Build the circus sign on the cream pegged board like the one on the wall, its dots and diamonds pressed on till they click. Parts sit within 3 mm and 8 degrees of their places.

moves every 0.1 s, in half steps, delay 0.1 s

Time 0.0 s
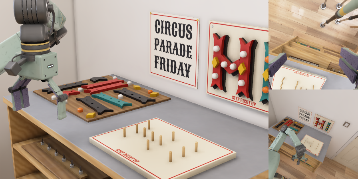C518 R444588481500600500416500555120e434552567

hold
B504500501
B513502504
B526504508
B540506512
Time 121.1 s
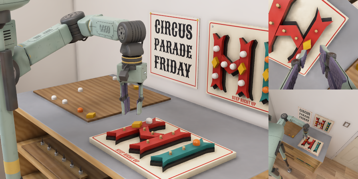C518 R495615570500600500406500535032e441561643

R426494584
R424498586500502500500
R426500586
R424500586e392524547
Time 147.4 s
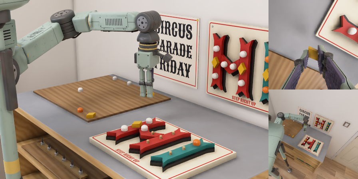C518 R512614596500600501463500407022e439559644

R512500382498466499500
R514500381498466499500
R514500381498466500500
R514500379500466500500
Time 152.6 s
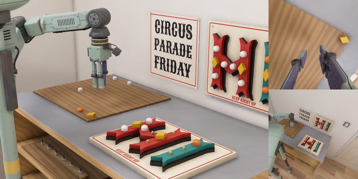C518 R465614637500600499452499412032e379567662

R444500606502518500500e423510490
R443502604502520501500e428492483
R444502606500520502500e436486481
R447504602500518500500
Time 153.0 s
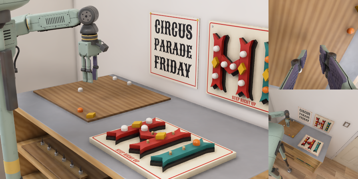C518 R455614657500600500442500419032e367568660

R447512602500516500500
R447524602502514501500
R451534592502510501500
R468540561
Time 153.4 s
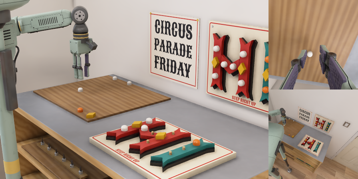C518 R443619679500600499433499426032e357572657

R483540533
R496526509
hold
hold
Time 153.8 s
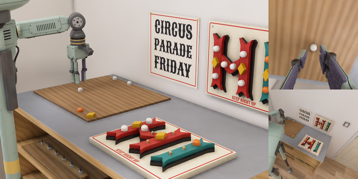C518 R440624684500600500433500426032e355575657

hold
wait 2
R502512500
R501524498
R501536498
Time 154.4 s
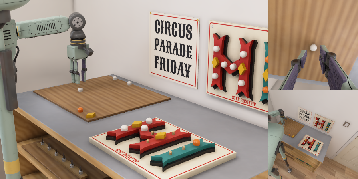C518 R441625684500600500433500426032e355576657

R500538500
R500532500
R500524500
R500514500
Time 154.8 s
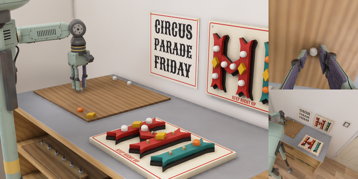C518 R441632683499600500433500426032e355579657

hold
hold
hold
R500500500500500500478
hold
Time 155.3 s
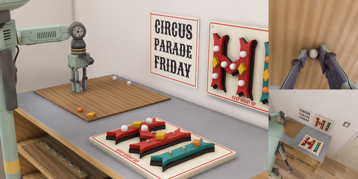C518 R441634683500600500433500426032e355579657

hold
hold
hold
hold
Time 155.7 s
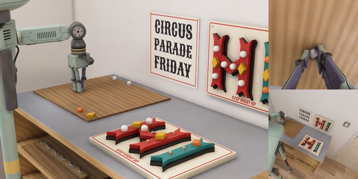C518 R441634683500600500433500426019e355579657

hold
hold
R500490500
R500472500
R503450495
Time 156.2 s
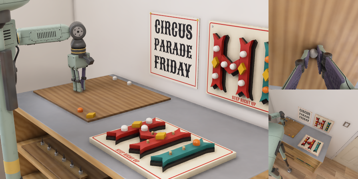C518 R441633683500600500433500426019e355579657

R509430485
R520424462
R534432436
R545454415
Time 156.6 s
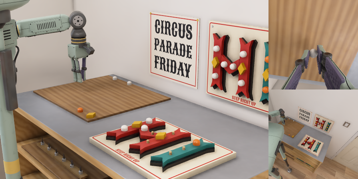C518 R443619678500600500433500426019e357570657

R551474405
R552488401
R553496398
R554500400
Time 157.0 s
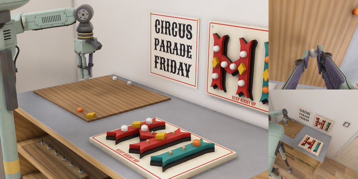C518 R454613659499600501433500426019e366565659

R552502401
R552500401
R553500396
R553500398
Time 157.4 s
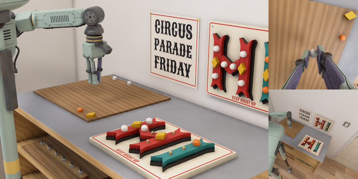C518 R464614638499600501433500426019e380561660

R553500398498502499500
R553500398
R553500398
R553500398
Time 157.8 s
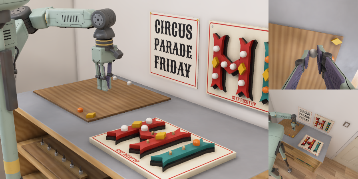C518 R475614618500600500432500427019e398557659

R554500400
R554500400e605508476
R551500399e611526473
R551500399e606518464
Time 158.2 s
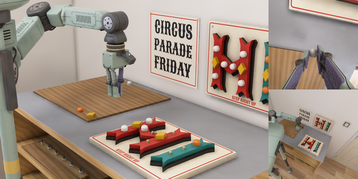C518 R486614597499600500432500427019e419557654

R553500398
R554498400
R553500398
R552500401
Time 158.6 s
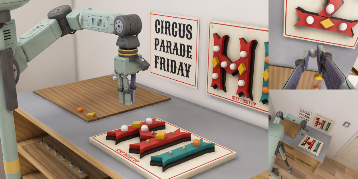C518 R496614579499600500432499427019e435556645

R553502398
R552502403
R550506403
R541510422
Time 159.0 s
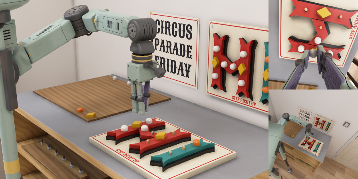C518 R507614558499600500432499427019e452555630

R528514446
R515512476
R506506492
hold
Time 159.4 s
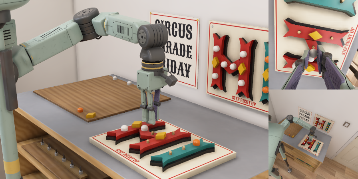C518 R513616546500600500432500427019e460556620

hold
hold
R498512500
R498524500
R500530500
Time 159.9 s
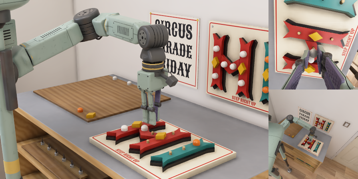C518 R513618546500600500432500427019e461558620

R500528502
R500524500
R500520500
R500516500
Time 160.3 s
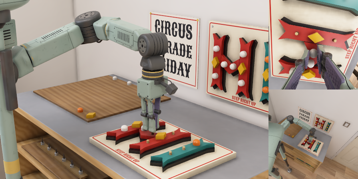C518 R513623546500600500432500427019e461560620

R500514500
R500510500
hold
hold
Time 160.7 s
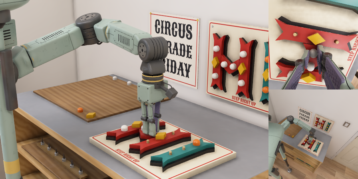C518 R513626546500600500432500427019e462561620

R500502500500500500510
hold
hold
hold
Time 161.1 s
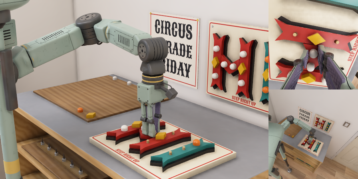C518 R513626546500600500432500427029e462561620

hold
hold
R500488500
R500470500
R498456511
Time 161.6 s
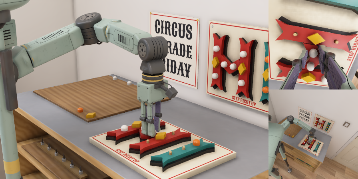C518 R513624546500600500432500427029e462561620

R495452532
R492460562
R489472589
R487484608
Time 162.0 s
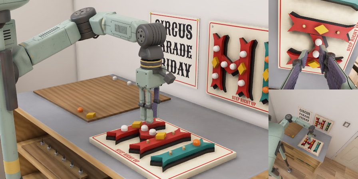C518 R512615557500600500432500427029e455556628

R486492619
R485498615
R487502614
R487502614
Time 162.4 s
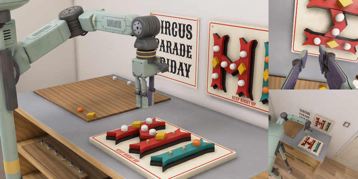C518 R509614581500600499432500427029e441557641

R487500614
R487500616
R487500614
R485500617
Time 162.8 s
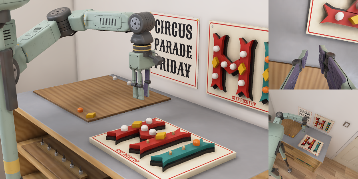C518 R506614602500600499432500427029e431559649

R485500615
R487500614
R487500616
R485500617
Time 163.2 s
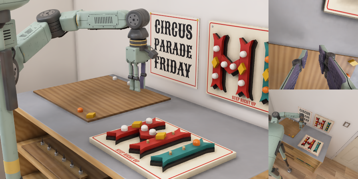C518 R503614629500600499432499427029e417562656

R487502614
R487502616
R487500616
R485500617502498500500
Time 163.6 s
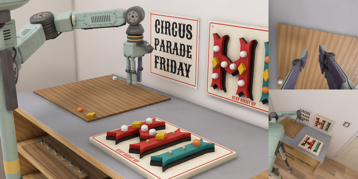C518 R500614653500600499432499427029e410564659

R486500612
R487500614
R487502616
R486504612
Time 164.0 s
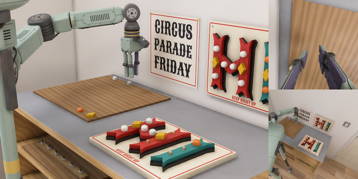C518 R497614677500600499433499426029e409566659

R486508612
R486516612
R489530608
R494540584
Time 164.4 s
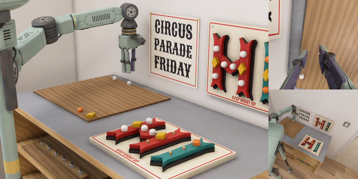C518 R494617697500600499433499426029e412568659

R498542550
R499534523
hold
hold
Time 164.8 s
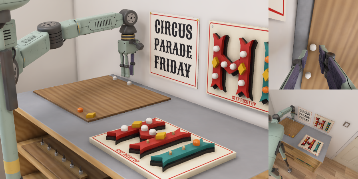C518 R493624706500600499432500426029e417573659

hold
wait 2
R501502498
hold
hold
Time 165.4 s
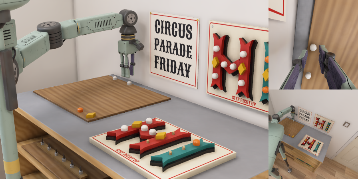C518 R493624706500600500433500426029e417573659

hold
R502510500500500500503
R502522500
R502536500
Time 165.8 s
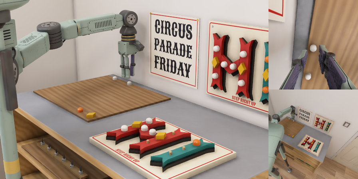C518 R494626706500600500433500426032e417574659

R502540500
R502534500
R500524500
R500512500
